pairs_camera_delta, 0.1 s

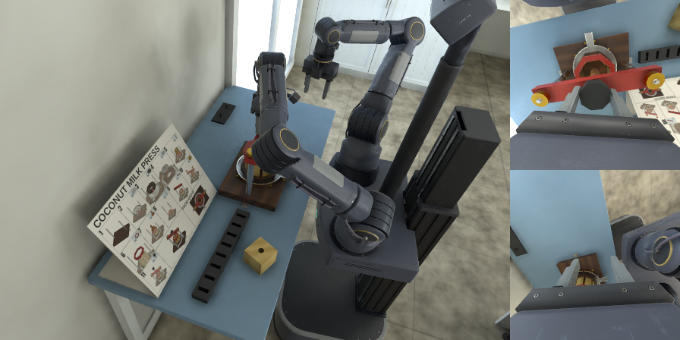R 215 -277 1318, -6 70 71, 87 39 -30, 59. L 31 -144 1210, -7 70 71, -56 56 -61, 55. Base. Camera 1005, 7 -70 -72

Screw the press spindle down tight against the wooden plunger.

R: position x=+0 y=+0 z=+0 | L: position x=+1 y=+1 z=+0 rotation rx=-0.5 ry=+4.5 rz=+4.6 grip=+15 | base forward=+0 left=+0 turn_left=+0.0
